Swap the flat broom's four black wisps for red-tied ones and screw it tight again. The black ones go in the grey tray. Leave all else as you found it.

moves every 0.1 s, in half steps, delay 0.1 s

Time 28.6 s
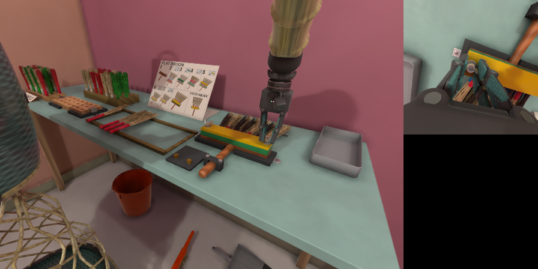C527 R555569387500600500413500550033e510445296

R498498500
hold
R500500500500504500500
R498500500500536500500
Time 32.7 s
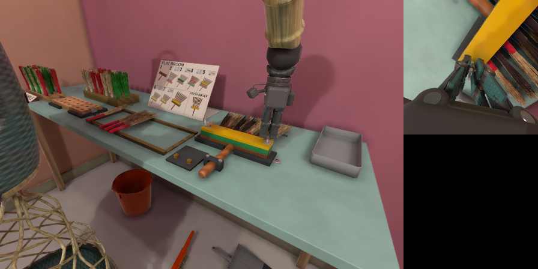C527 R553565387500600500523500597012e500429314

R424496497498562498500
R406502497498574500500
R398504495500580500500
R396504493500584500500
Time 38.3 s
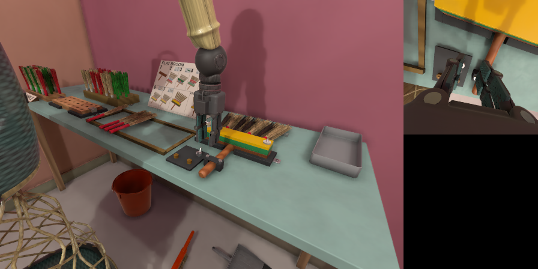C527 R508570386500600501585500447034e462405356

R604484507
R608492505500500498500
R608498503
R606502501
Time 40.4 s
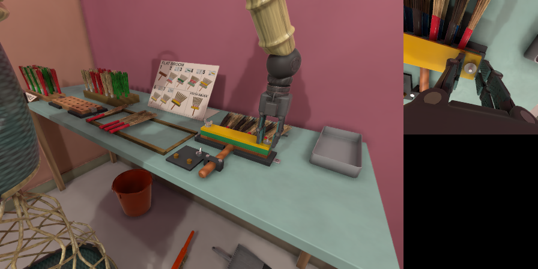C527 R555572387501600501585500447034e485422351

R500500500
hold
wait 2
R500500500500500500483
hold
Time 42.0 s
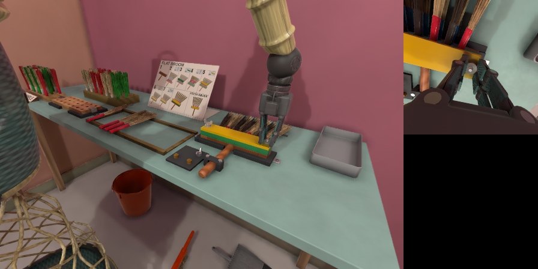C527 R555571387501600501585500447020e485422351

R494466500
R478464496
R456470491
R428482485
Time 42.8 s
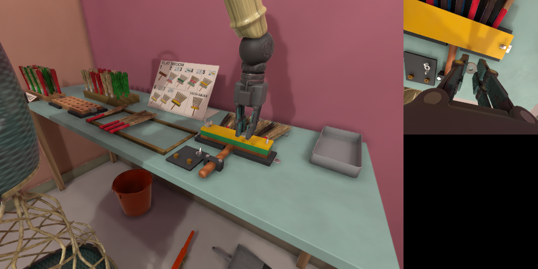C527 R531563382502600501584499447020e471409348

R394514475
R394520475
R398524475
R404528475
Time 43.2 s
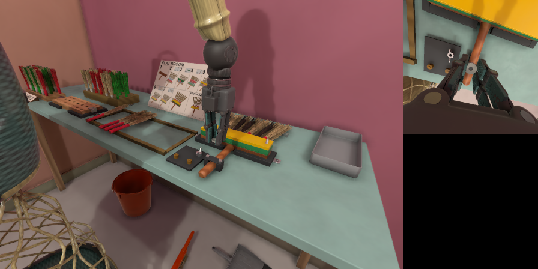C527 R509567377501600501584499447020e462403348

R412534479
R434542485
R460546491
R484538496
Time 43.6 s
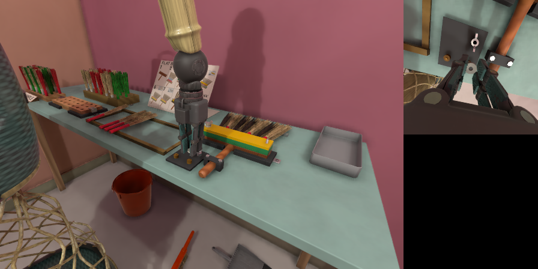C527 R492575373501600500584499447020e460403352

R496526498
hold
R498502500
hold
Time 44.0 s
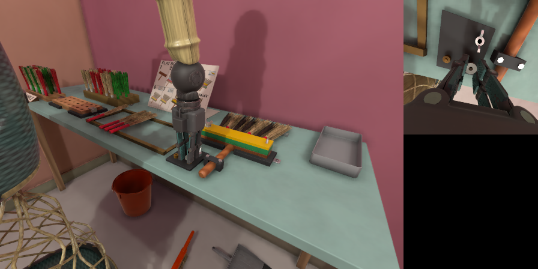C527 R491580373501600501585500447020e464406355

hold
hold
R502502500
R500506500
R500508500
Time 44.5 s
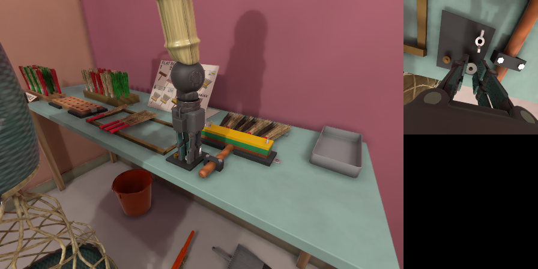C527 R491580373501600501585500447020e464407355

R500508500
R500506500
R498506500
hold
R500500500
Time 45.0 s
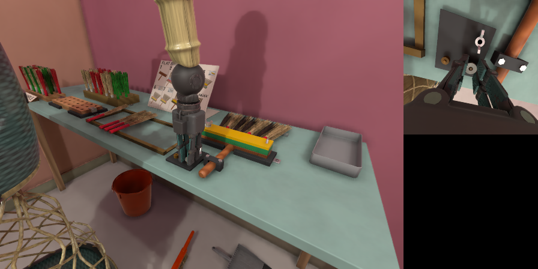C527 R491581373501600501585500447020e465408356

hold
hold
hold
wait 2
R498500500500500500512
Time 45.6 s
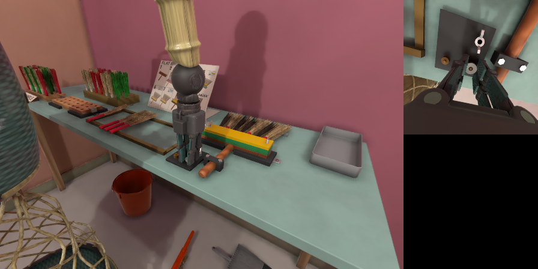C527 R491581373501600501585500447020e465408356

hold
hold
hold
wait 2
R500486502500504500500
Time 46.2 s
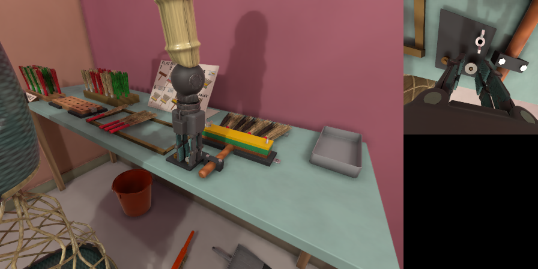C527 R491582373501600501585500447033e465408356

R500472504500510500518
R502456512500528500500
R506448522500552500500
R508448534500578500500
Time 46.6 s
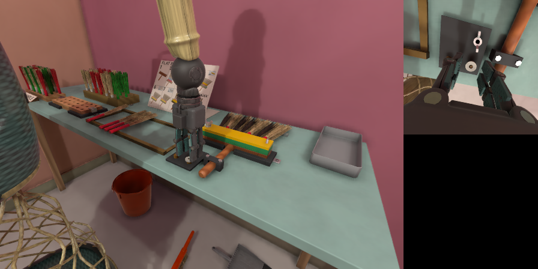C527 R491576374501600501579500438050e460404355

R511454540500596500500
R513460546500604500500
R513466548500606500500
R517476550500608500500
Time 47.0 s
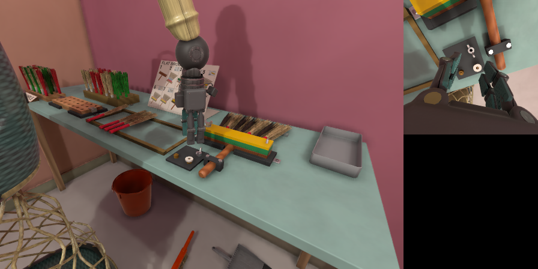C527 R494566382501600500523500403050e444400364

R517486554500606500500
R517494552500598500500e449534579
R515500550500590500500e481524542
R517500546502586498500e502512516
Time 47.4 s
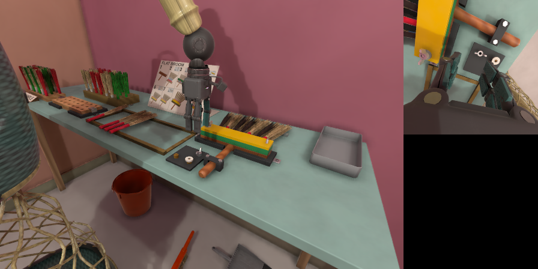C527 R497562393501600500448500414050e429406383

R517502544502586500500e510510508
R515500546500586500500e512508508
R515500548500586500500e512510508
R515498548502586498500e504512516
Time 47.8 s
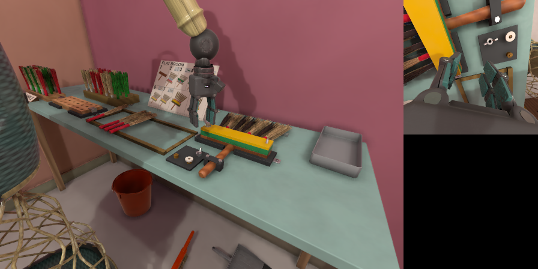C527 R501563403501600500407500463050e430409387

R515500544502584500500e506514514
R515500546500584500500e510512510
R515500542500578500500e508512510
R510500532500560498500e506508508
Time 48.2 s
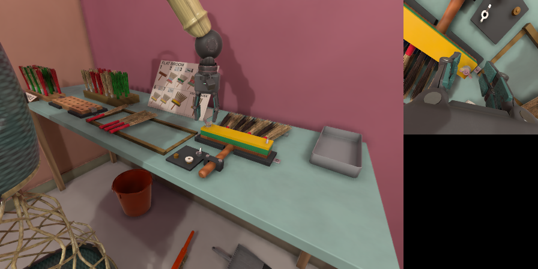C527 R504562413501600500403501525050e432412390

R506500520500538498500e506504502
R502498510502518500500e504500498
Re502498498
hold
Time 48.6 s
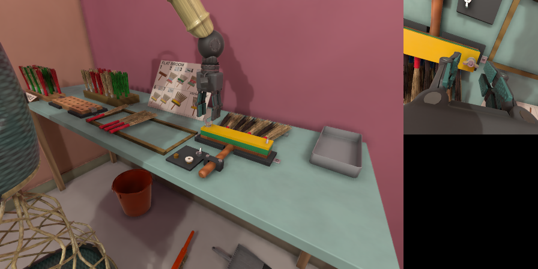C527 R506562418501600500416501554050e432413391

hold
R500518498
R500534498
R500536500
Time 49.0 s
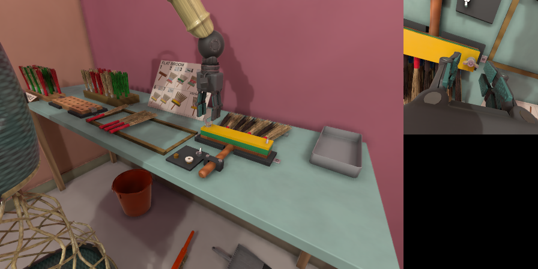C527 R506564417501600500416500554050e434414392

R500528500
R498514500
hold
hold
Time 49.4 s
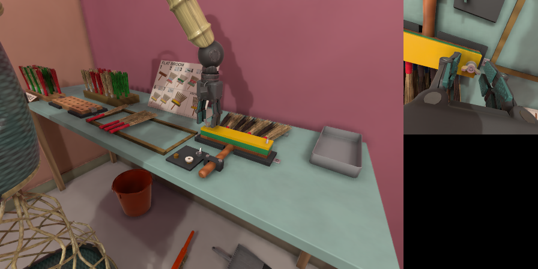C527 R506570417501600500416500554051e437417393

R500498500500500500460
R500500500500500500460
R500500500500500500460
R500500500500500500470
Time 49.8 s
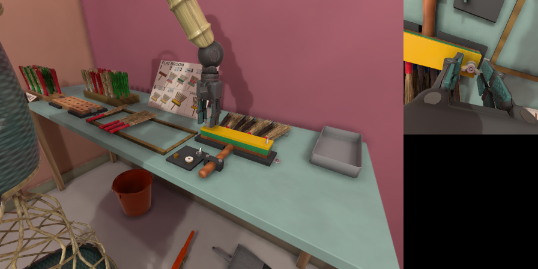C527 R506570417501600500416500554030e437417393

hold
hold
hold
hold
R500498500500452500500
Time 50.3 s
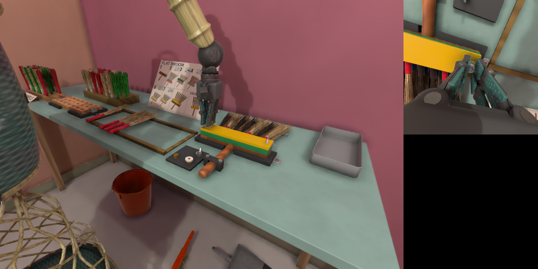C527 R506570417501600500416500554012e437417393

R500498500500404500500e553478447
R500498500500386500500
R500498500500384500500e565482435
R500498500500384500500
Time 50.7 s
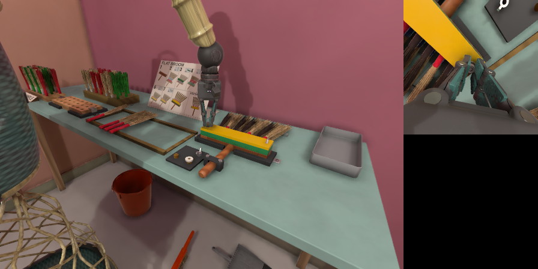C527 R506570418501600500400501490012e445413385

R500498500500386502500
R500498500500386502500
R500498500500384502500e567500435
R500498500500384502500
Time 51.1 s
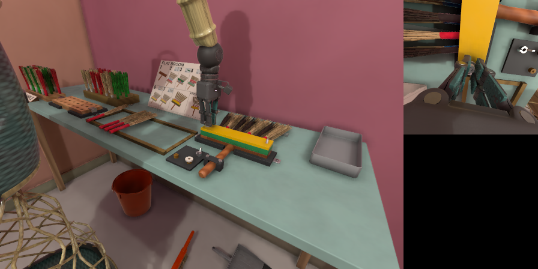C527 R506570418502600500443501418012e458411373

R500498500500386502500
R500498500498386502500e567514433
R500498500498386502500
R500500498500386502500
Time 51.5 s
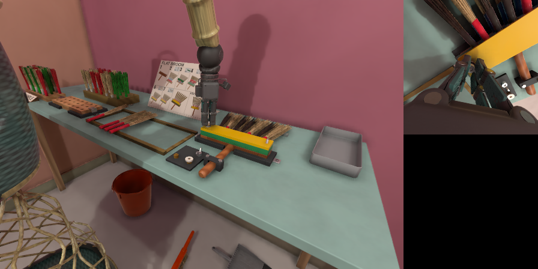C527 R506570418501600500525500403012e471413359

R500500498500386502500
R500500498500386502500e571534429
R500500498500386502500
R500500498498384502500e569546431
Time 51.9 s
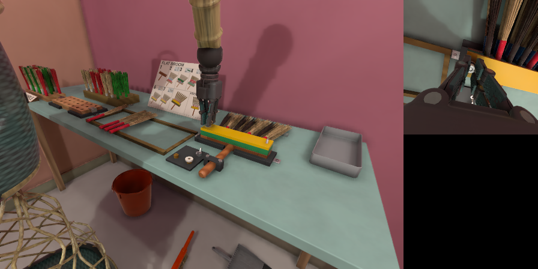C527 R506570418501600501589499455012e484418345

R500500498498384502500
R500500498500386502500
R500500498500386502500e555552443
R500500500498386502500
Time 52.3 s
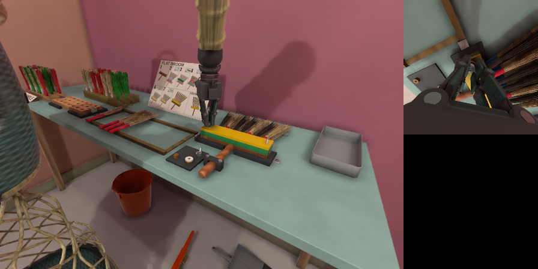C527 R506570418501600501592499539012e497428332

R500500500498386502500e547554453
R500500500500388502500
R500500498500388502500
R500500498500390500500e532544468
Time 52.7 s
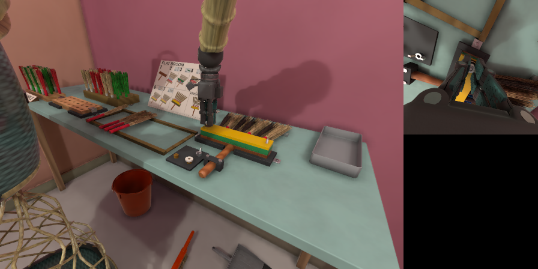C527 R506569418501600500532499595012e506438322

R500500500500390500500
R500498500500392500500e524540476
R500498500498394500500
R500498500498396500500e520536482
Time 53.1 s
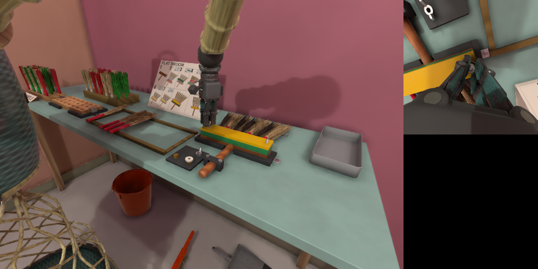C527 R506569418501600501453500588012e512447316

R500498500498396500500
R500498500500396500500
R500498500500396500500e512526486
R500498500498408500500
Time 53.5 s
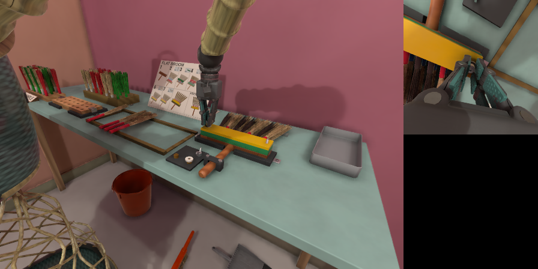C527 R506569418501600501405501530012e516454312

R500500500498446500500
hold
hold
R500500500500500500500
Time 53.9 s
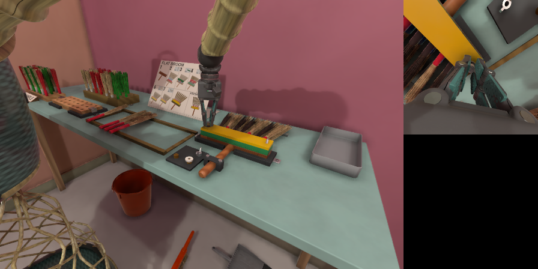C527 R506569418501600501400501497012e517457311

hold
hold
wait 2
R500500500500502500538
hold
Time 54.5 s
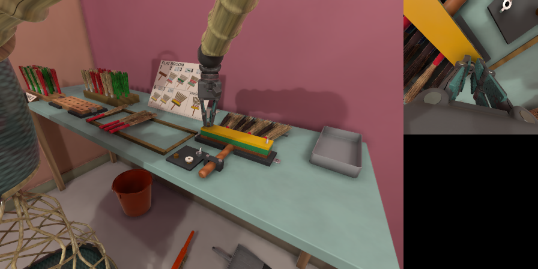C527 R506569418501600501400501496012e517457311

hold
hold
hold
hold
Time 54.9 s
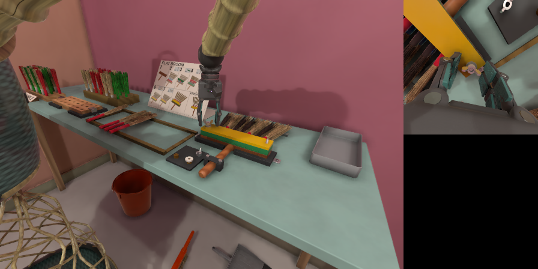C527 R506569417501600501400501497050e517457310

hold
hold
R498500500498524500500e490478512
R498498502498566500500
R498496502500596500500e472448528
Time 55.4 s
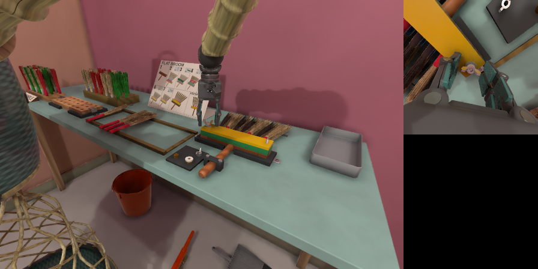C527 R506570417500600501400500504050e516455312

R498498500500606500500
R498498500500608500500
R500500500500608500500e476462524
R500500500500608498500
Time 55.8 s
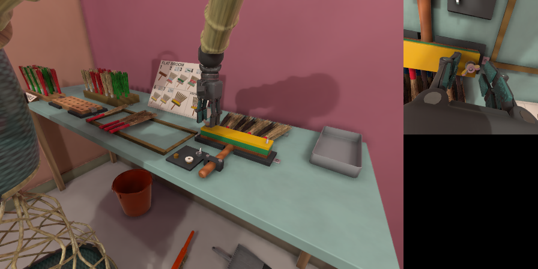C527 R506569418500600500430500571050e511445318

R500500500500610498500e472458530
R498498500500612500500
R498498500500612500500
R500500500500612500500
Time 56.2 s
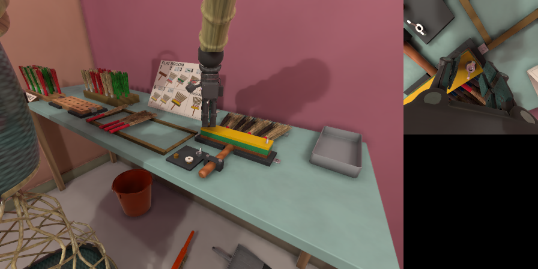C527 R506569418500600500504500600050e505436324

R500498502500612498500e455454545
R498498502500612498500
R498498500500612500500
R500500500500612500500
